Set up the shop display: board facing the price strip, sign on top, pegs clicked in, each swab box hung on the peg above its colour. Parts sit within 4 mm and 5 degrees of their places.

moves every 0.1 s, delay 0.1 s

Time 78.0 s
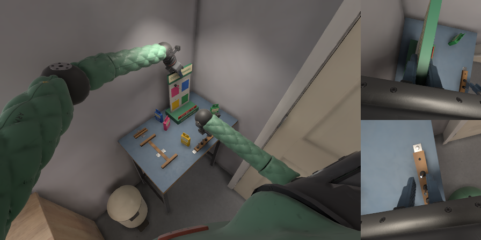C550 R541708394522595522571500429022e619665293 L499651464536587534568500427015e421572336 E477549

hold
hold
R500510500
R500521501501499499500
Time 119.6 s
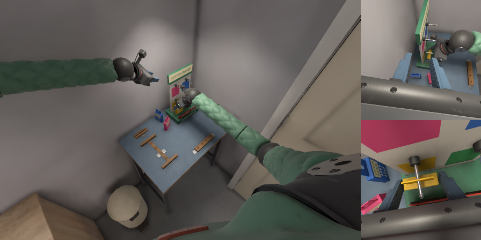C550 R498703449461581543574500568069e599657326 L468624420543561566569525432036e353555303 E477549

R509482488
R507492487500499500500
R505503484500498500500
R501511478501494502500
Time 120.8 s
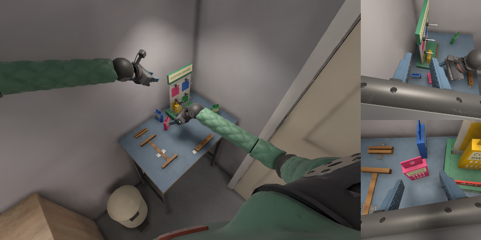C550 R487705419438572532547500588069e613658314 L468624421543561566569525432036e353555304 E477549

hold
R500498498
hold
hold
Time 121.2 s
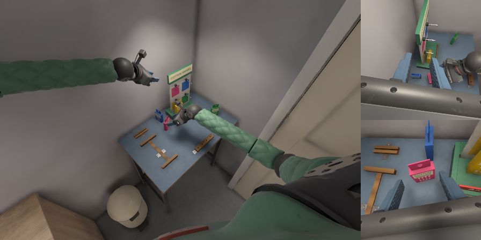C550 R485706418436571531544500590069e612658314 L468625421543561566569525432036e353555303 E477549

hold
R494506503501498500500
R489513507501497500500
R486516508500498500500
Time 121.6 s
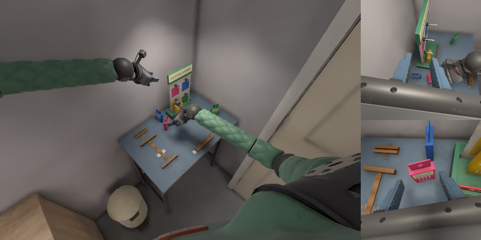C550 R484707419436571530542500591069e611658315 L468624421543561566569525432036e353555304 E477549

R484515507
R485514505
R488510504
R494505501
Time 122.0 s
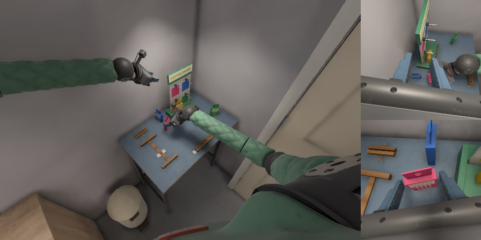C550 R478714422435571529541500591069e604660317 L468625421543561566569525432036e353555303 E477549

hold
R500499498
R500499499500500500497
hold
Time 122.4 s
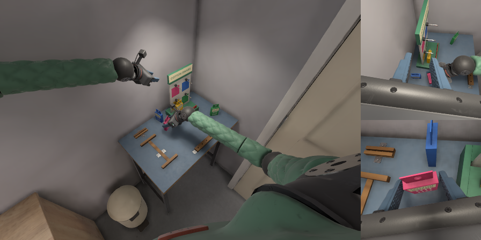C550 R476716423435571529541500591069e602661318 L468624421543561566569525432036e353555304 E477549

R499498499500500500497
hold
R499498498500500500497
hold
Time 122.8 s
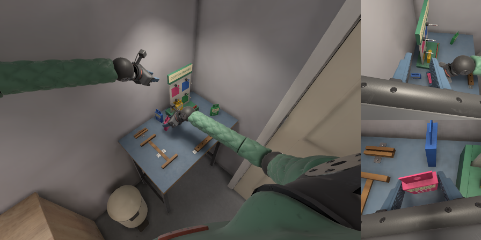C550 R476716423435571529541500591063e601661318 L468625421543561566569525432036e353555303 E477549

R500498498500500500497
hold
R500498499501500500497
hold
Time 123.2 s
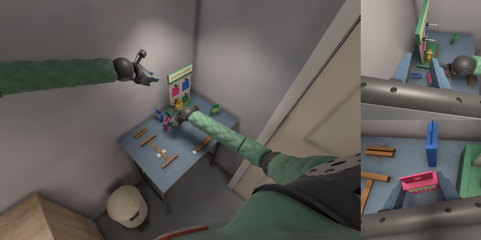C550 R476716423435571529541500591058e602661318 L468624421543561566569525432036e353555304 E477549

R499498499500500500500
hold
hold
hold
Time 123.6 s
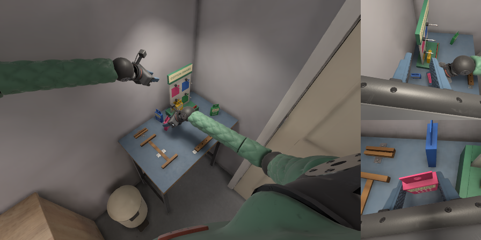C550 R476716423435570529541500591057e601661318 L468624421543561566569525432036e353555304 E477549

R501488498
R502476498
R508468499500504499500
R516465500500508499500
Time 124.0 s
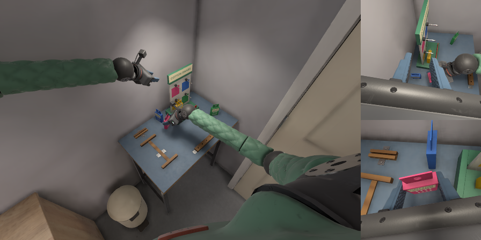C550 R477710422436571529542500591057e603660318 L468624421543561566569525432036e353555303 E477549

R525463502500510500500
R532462506500511500500
R536463511500511500500
R536463515500512500500
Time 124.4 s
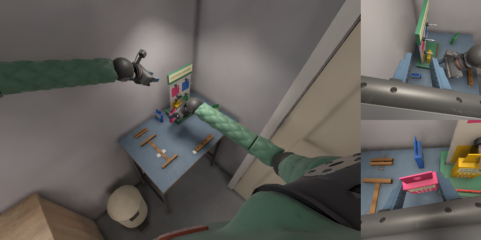C550 R489695425441571539555500584057e612658316 L468624421543561566569525432036e353555304 E477549

R533463520500512500500
R527465523500512500500
R521466526500511500500
R512473524501509500500e486500513
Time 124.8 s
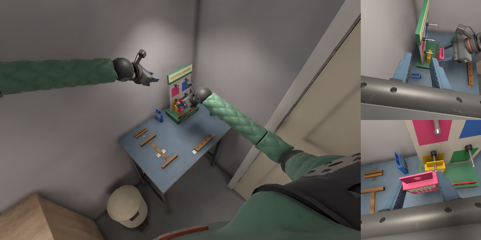C550 R502679435449571549569500572057e617654316 L468624421543561566569525432036e353555304 E477549

R503481520501505500500
R496489514
R496494507
hold
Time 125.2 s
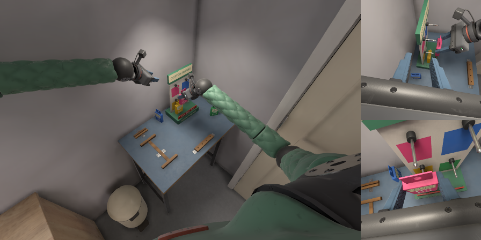C550 R503673443452571552573500568057e614653320 L468624421543561566569525432036e353555303 E477549

R500499498500501500500
hold
hold
R498498500501500501500
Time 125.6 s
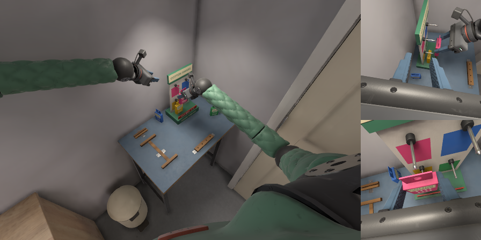C550 R503673443452571552574500567057e613653321 L468624421543561566569525432036e353555303 E477549

R496499502
R495499504
R493498506501500500500
R491498508
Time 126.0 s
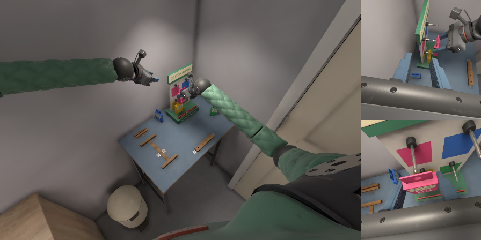C550 R502673445452570553574500567057e612654321 L468624421543561566569525432036e353555303 E477549

R489498510
R490499510
R491500507
R495499504
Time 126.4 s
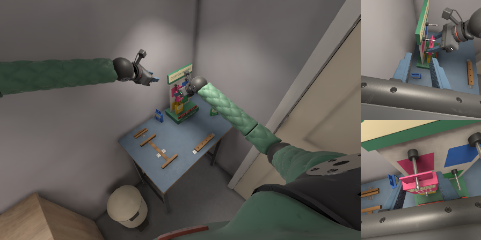C550 R497674449452570553574500567057e607654325 L468624421543561566569525432036e353555303 E477549

hold
hold
hold
hold
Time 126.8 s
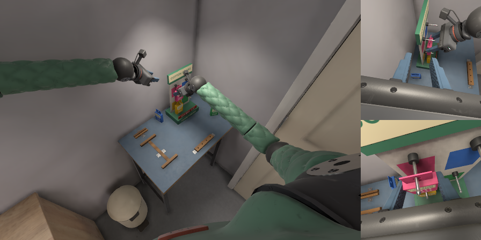C550 R497674450452570553574500567057e606654326 L468624420543561566569525432036e353555303 E477549

R499498498500500500512
hold
hold
hold
R501496498
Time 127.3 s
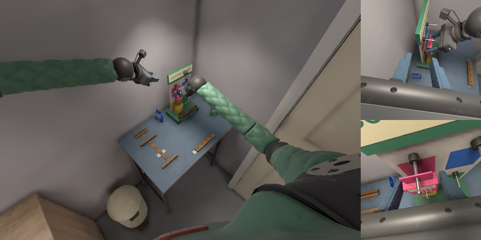C550 R497674450452570553574500567069e605654326 L468624421543561566569525432036e353555303 E477549

R507489492
R512482485
R513480483499501500500
R511483484498504500500
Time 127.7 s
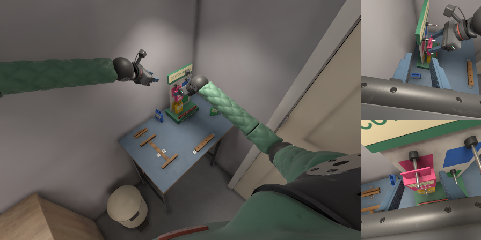C550 R500670447452570553574500567069e610653324 L468624420543561566569525432036e353555303 E477549

R506494483497508499500
R500504483497511498500
R492513483496515498500
R486518483495517498500
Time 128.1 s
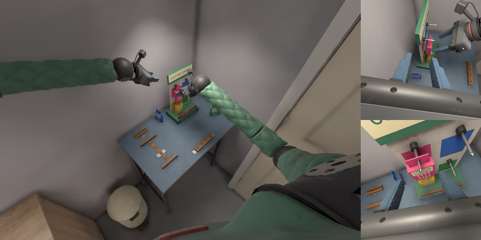C550 R502667441458572555581501559069e611655321 L468624421543561566569525432036e353555303 E477549

R482518485495518498500
R480518488496519498500
R479518491497519498500
R478517492497519498500
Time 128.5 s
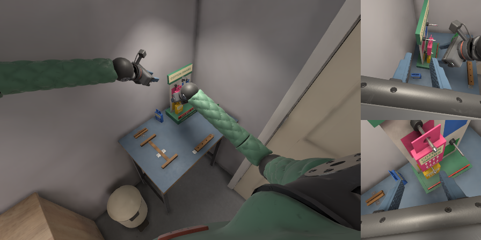C550 R496676435476577559594503535069e596664316 L468624421543561566569525432036e353555303 E477549

R476517493498519498500
R476517493499519498500
R475517494500519498500
R475516495500519498500
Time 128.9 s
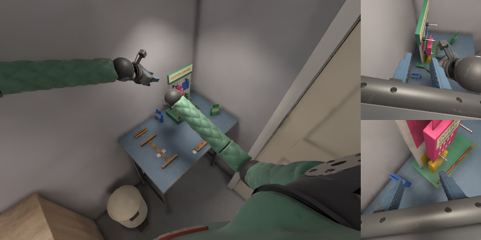C550 R486684432495580560600501507069e577671313 L468624421543561566569525432036e354555304 E477549

R475516496501519498500
R475515496502519498500
R475515497502519498500
R475515498503519499500
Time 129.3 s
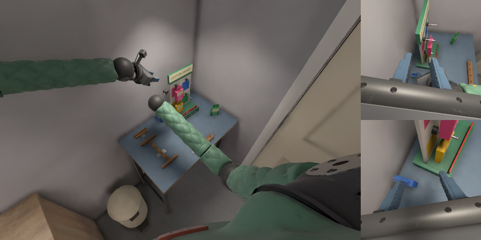C550 R476692431514579560598499479069e557674311 L469624421543561566569525432036e354555304 E477549

R475514498504519499500e453492507
R476515498504518498500
R477514500505517498500
R479514500505516498500
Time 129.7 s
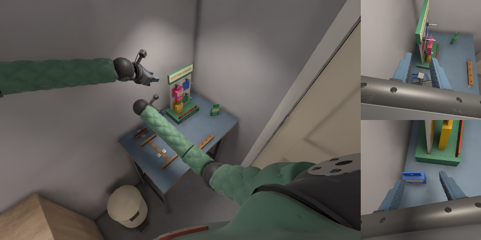C550 R465699431533575557588498452069e538672311 L469624421543561566569525432036e354555304 E477549

R486510502504513498500
R493508502503509499500
R498504501502505500500
hold
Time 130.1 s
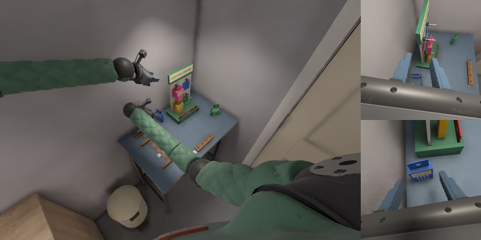C550 R459705432546571554576499435069e525668313 L469624421543561566569525432036e355555304 E477549

hold
hold
hold
hold
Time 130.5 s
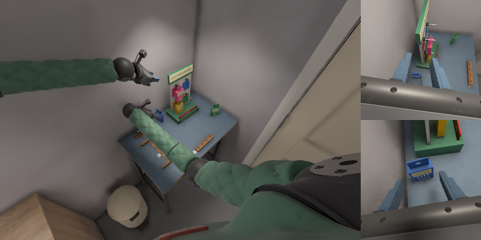C550 R458706432547570553575500434069e524668313 L469624421543561566569525432036e354555304 E477549

R502498501
hold
hold
hold
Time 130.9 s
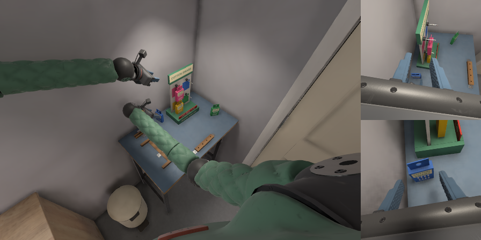C550 R459706432547571553575500434069e524668313 L469624421543561566569525432036e355555304 E477549

R507506504500498500500
R513513510500496500500
R515517514
R513517514500498501500
